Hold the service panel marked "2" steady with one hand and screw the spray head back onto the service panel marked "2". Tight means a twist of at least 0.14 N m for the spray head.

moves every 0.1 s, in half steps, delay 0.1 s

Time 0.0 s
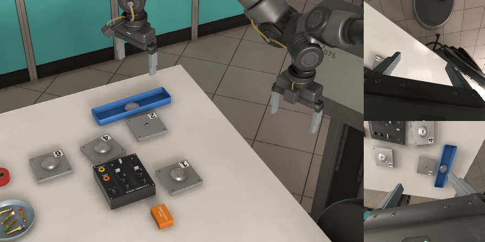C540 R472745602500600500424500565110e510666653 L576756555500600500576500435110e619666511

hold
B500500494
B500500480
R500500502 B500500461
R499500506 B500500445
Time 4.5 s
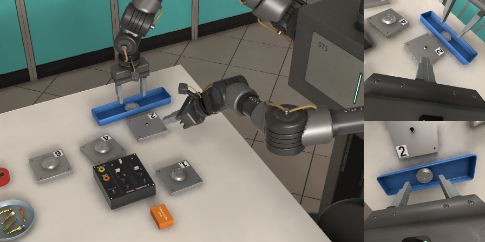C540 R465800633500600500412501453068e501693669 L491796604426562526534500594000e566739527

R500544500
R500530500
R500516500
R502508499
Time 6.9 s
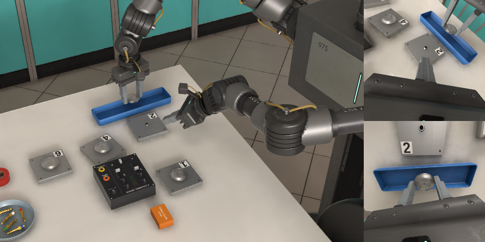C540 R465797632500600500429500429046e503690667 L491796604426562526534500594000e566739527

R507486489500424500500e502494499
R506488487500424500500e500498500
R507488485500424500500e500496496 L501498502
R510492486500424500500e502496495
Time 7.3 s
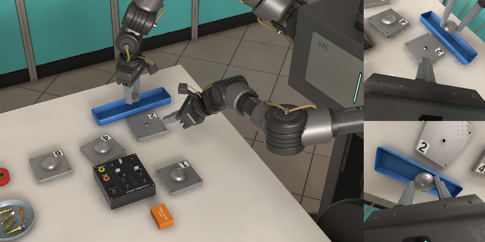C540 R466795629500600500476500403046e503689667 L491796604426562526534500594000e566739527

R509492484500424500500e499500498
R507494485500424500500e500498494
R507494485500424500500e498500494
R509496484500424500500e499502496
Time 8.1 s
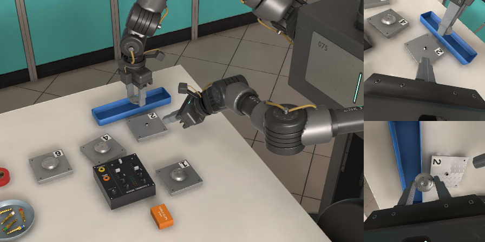C540 R469793623500600500570500429046e503688665 L491796604426562526534500594000e566739527

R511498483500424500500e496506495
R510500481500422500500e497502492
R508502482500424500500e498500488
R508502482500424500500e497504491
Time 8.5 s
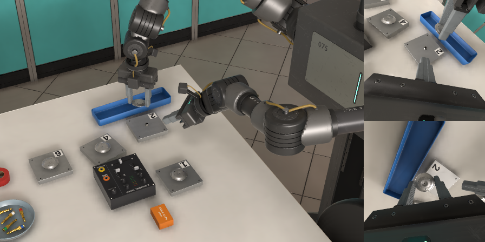C540 R472793619500600500598500483046e502689663 L491796604426562526534500594000e566739527

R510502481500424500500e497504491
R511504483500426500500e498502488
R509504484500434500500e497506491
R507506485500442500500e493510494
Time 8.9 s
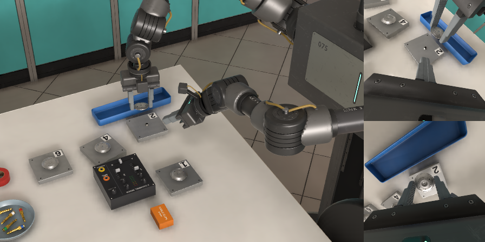C540 R473794616500600500594500534046e501690661 L491796604426562526534500594000e566739527

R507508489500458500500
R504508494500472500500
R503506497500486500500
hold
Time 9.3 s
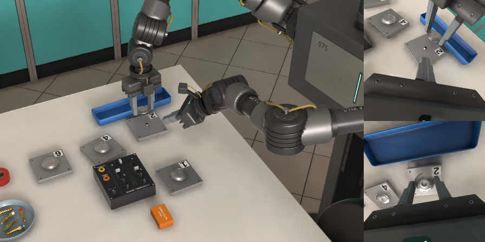C540 R474795614500600500584500554046e501691660 L491796604426562526534500594000e566739527

R500500500
hold
R500500500 L500502500
R504502492505500502500 L494514502
R507506485508500505500e495508474 L491526503
R512512476511500507500e491516465 L491530503
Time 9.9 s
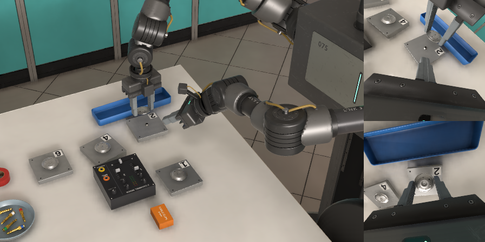C540 R475796613499600502584500554046e500691657 L490798604426562526534500594000e565740528

R516518475511500507500e491518459 L494528500
R511520479512500508500e489520459 L498524501
R508520486512500508500e486528469 L500516500
R502518495511500507500e486534480 L502508499
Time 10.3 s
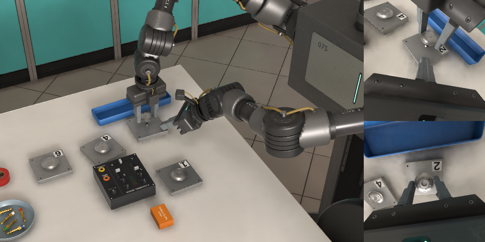C540 R477800609493599510584500554046e498696649 L489803605426561527534500594000e566743529

R500516500511500507500e487534483
R499514503e492524490 L500508500
R498512501e496512495
R500510500e497508499
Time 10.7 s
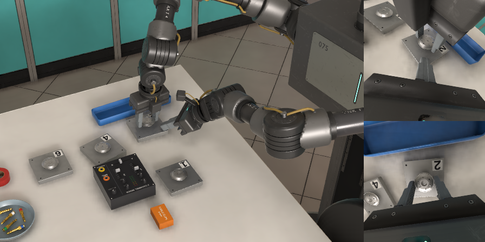C540 R477802609490598516584500554046e496700647 L489803605425561527534500594000e566743529

R500506500500502500500
R498504501500512500500
R500502500500524500500
R500502500500546500500e494516496 L499510498
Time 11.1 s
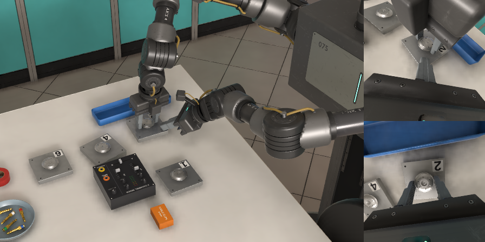C540 R477804609491598516587500550046e496701646 L490803605425561527534500594000e566743529

R500502500500566500500 L499514498
R501500502498590501500 L499516498
R501500502498604501500e498508501 L501520497
R501500502500598500500
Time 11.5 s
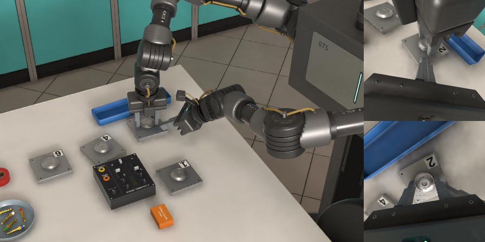C540 R478804609500598518600500500046e495705646 L489803605425560527534500594000e566744529

R497500499500578500500e500500500 L501520497499500496500
R497500499500546500500
R497500499500518500500
hold
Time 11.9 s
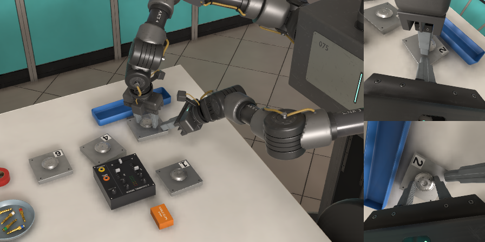C540 R478804609508598517590500456046e495705646 L490803605424560527534500594000e566744528

hold
R497500499500500500510
hold
hold
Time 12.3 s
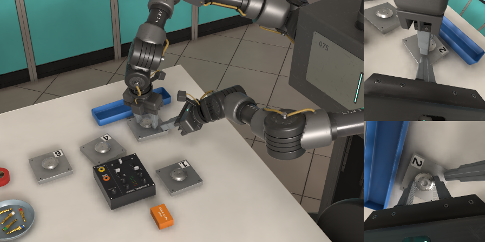C540 R478804609508598516589500454056e495705646 L490803605424560527534500594000e566744528

hold
R497502499
R497502497491500503500
R495504498482498509500
R496502500477500513500
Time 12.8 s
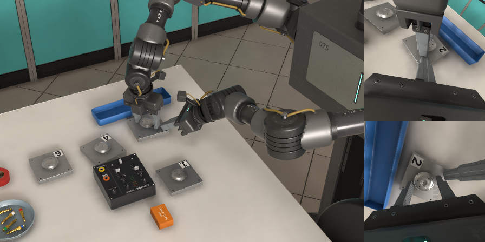C540 R478804608506599512589500454056e495705651 L490803605424560527534500594000e566744528

R496502501478494510500
R497500499485460506500
R497502499494422502500
R497502497500398500500e504486494
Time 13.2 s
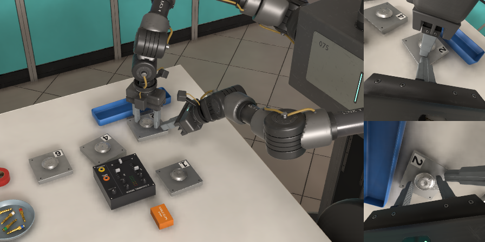C540 R478803609500600500596500472056e495704659 L490803605424560527534500594000e566744528

R496502500499388498500 L499520496
R496502501499390498500
R496502501500402500500e504488492
R497502499500440500500
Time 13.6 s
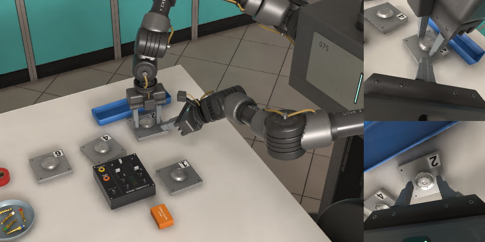C540 R478804609500600500593500538056e496701658 L490803605424560527534500594000e566744528

R497502499500476500500
hold
R498502501500500500486
hold
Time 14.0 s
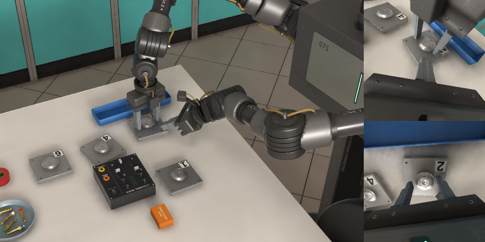C540 R478803609499600500579501561056e496700657 L490803605424560527534500594000e566744528

hold
R496502500
hold
hold
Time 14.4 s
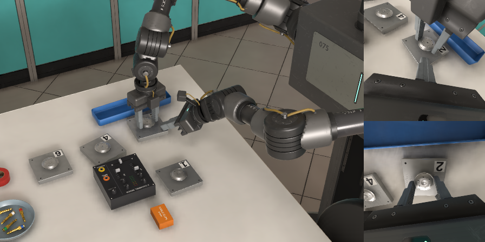C540 R478803609500600500579500561046e496700658 L490803605424560527534500594000e566744528

R496502500500508500494
R496502500500546500500
R496502500500588500500
R496502500499612498500e495520508
R496502500499618498500
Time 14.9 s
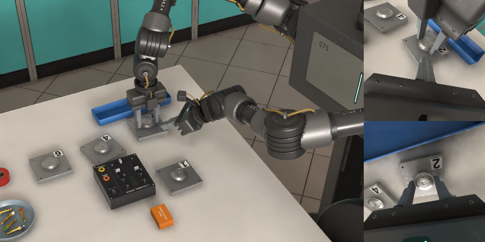C540 R478804609499600500594500535046e496701658 L490803605424560527534500594000e566744528

R497502499500620500500
R497502499500616500500e495518508
R497502499499618498500e498510505
R497502499500618500500
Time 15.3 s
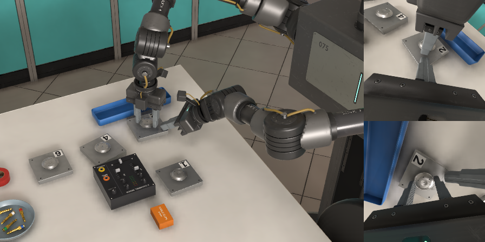C540 R477804609500600500584500445046e495705660 L489803605424560527534500594000e566744528

R499502498500618500500
R499502498500616500500e500500500
R499502498499618498500
R499502498499618498500
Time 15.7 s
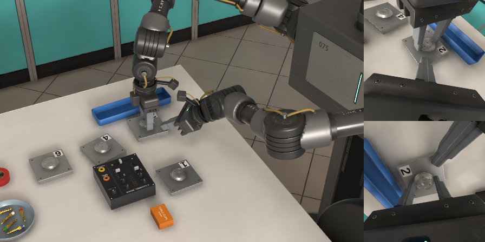C540 R477804609500600500515501401046e495706660 L489803605424560527534500594000e566744528

R500502496500618500500e500498500
R500502496498618501500e502492499
R500502496498616501500
R500502496497616499500e500502500
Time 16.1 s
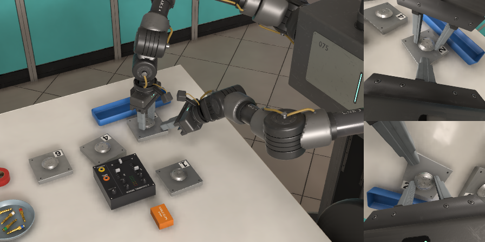C540 R477804609499600501436500423046e495705660 L489803605424560527534500594000e566744528

R499502496497616499500
R499502496497618499500
R499502496500618500500e500498500
R499502496500618500500
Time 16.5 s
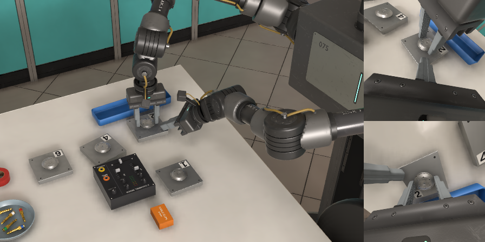C540 R477804609500600500400500495046e495706660 L490803605424560527534500594000e566744528

R497502497498616501500
R497502497498616501500e501498502
R497502497498618501500
R497502497500610500500
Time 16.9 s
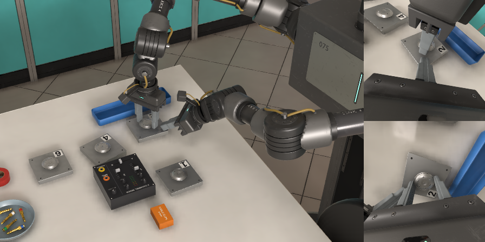C540 R478804609500600500429500570046e495706660 L490803605424560527534500594000e566744528

R496502500500572500500
R496502500500530500500
hold
hold
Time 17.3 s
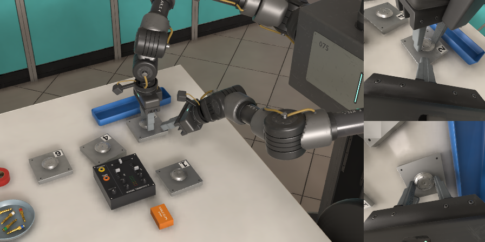C540 R478804609500600500464500593046e495707660 L490803605424560527534500594000e566744528

R496502500500500500510
hold
hold
R496502500500498500500
R498504501500490500500
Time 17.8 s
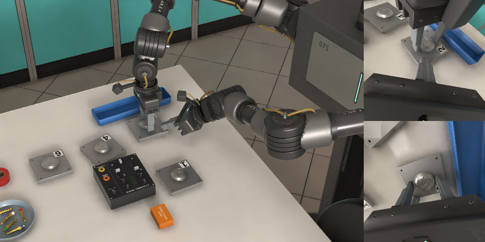C540 R478804608500600500465500594056e495707660 L490803605424560527534500594000e566744528

R496504501500454500500
R496502501499412498500
R495500498499388498500
R496502500500384500500
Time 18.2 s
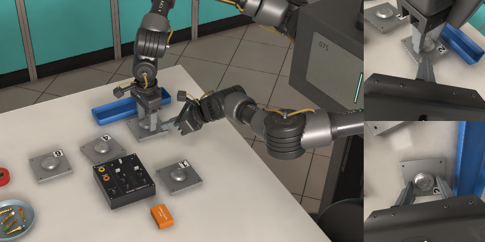C540 R477804609500600500437500578056e495705660 L490803605424560527534500594000e566744528

R496502500500382500500
R496502500500382500500
R496502500500382500500
R498502501500382500500e505486490
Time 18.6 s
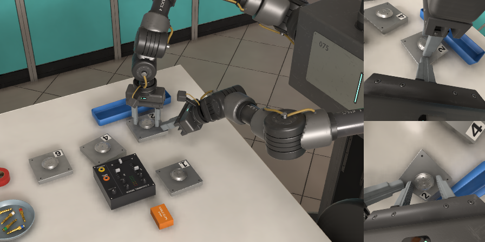C540 R477804608500600500400500506056e496701657 L490803605424560527534500594000e566744528

R498502501500382500500
R497502499500382500500
R496502500500384500500
R498504501500382500500
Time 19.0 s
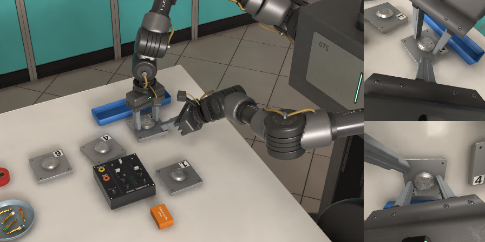C540 R477804608500600500428500430056e497698655 L490803605424560527534500594000e566744528

R498502501500382500500e502494495
R498502501500384500500e500502504
R496502501500384500500
R496504501500384500500e500500500
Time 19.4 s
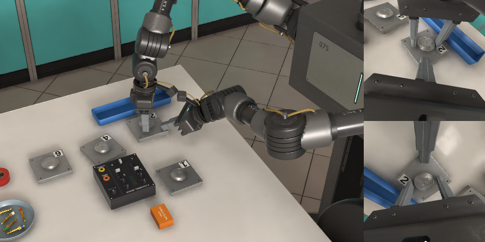C540 R477804608500600500504500400056e498696654 L490803605424560527534500594000e566744528

R497502499500384500500e499500498
R497504499500382500500e499504503
R496502500500382500500e500500500
R498502501500382500500e500500500
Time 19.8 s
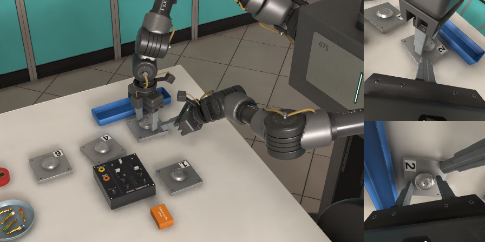C540 R477804608500600500583500444056e498696653 L490803605424560527534500594000e566744528

R497502499500382500500e499502503
R497502499500382500500
R496502500500384500500e499504503
R496502501500390500500
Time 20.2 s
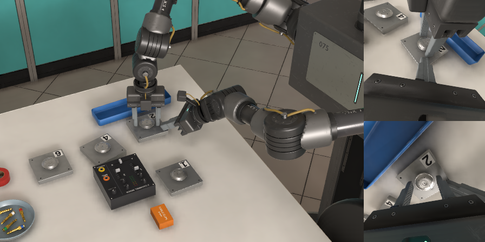C540 R477804608500600500599500513056e498695653 L490803605424560527534500594000e566744528

R498504501502428499500e500502500
hold
R497502499
R496502500499500498485
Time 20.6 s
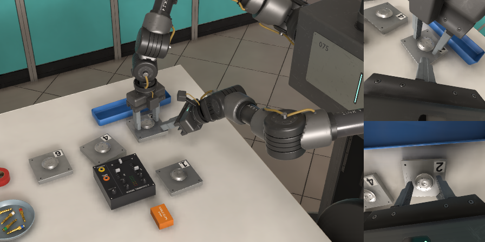C540 R477804609500600500579500561056e498696653 L490803605424560527534500594000e566744528

hold
hold
hold
R497502499500508500500
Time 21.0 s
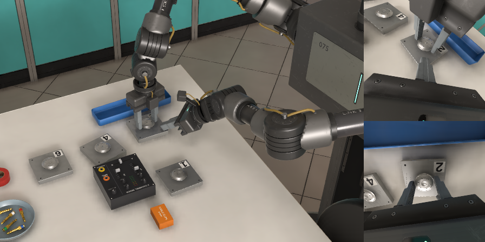C540 R477804609500600500579500562046e498696653 L490803605424560527534500594000e566744528

R497502499500546500500
R497502499500588500495
R496502500500612500500
R496502500500616500500
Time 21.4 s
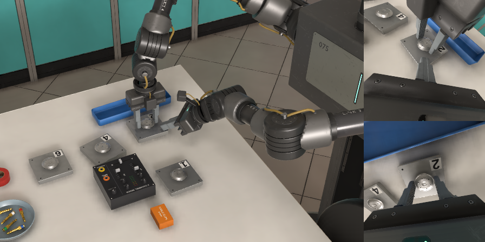C540 R477804609500600500597500525046e498697655 L490803605424560527534500594000e566744528

R496502500500618500500e492522518
R496502500500618500500
R496502500500618500500
R496502500501618502500
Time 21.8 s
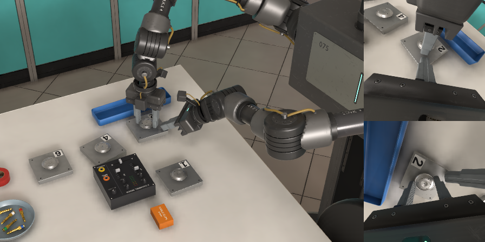C540 R477804609500600500583500444046e496701657 L490803605424560527534500594000e566744528

R494502500501616502500e495520515
R494502500500618500500
R494502500500618500500
R494502500501618502500
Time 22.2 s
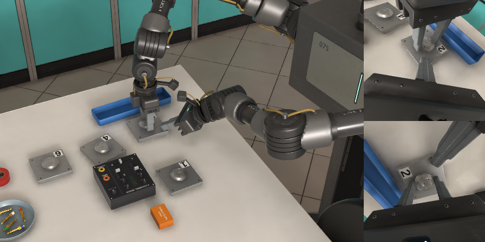C540 R478804608501600500515500401046e495705659 L490803605424560527534500594000e566744528

R494502500501618502500e500502504
R494502502500618500500
R494502502500616500500
R494502502500616500500e501496497
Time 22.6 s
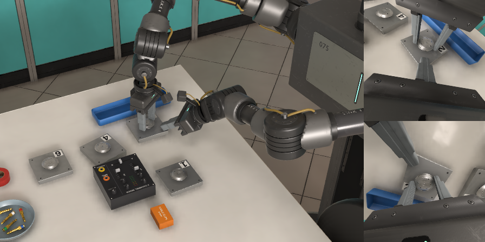C540 R478804608500600500437500422046e495706660 L490803605424560527534500594000e566744528

R494502502500618500500
R494502502503618501500
R494502502502618499500e500498496
R494502502500616500500
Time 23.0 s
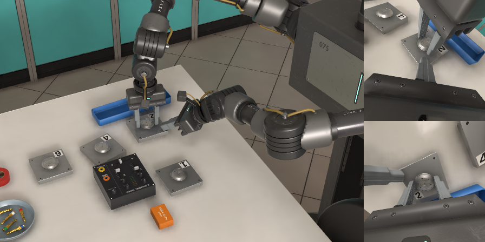C540 R477804608500600500401500485046e495706660 L490803605424560527534500594000e566744528

R496502501500618500500
R496502501500618500500e501494497
R496502501500616500500
R496502501500610500500
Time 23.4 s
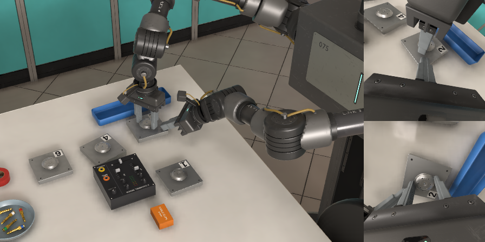C540 R477804608500600500422500563046e495706660 L490803605424560527534500594000e566744528

R496502501500572500500
hold
R498502501500504500500
hold
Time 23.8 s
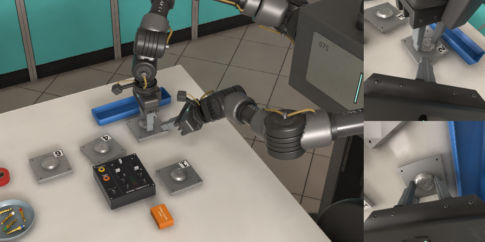C540 R477804608500600500464500593046e495707660 L490803605424560527534500594000e566744528

hold
hold
hold
R498502501502500499510
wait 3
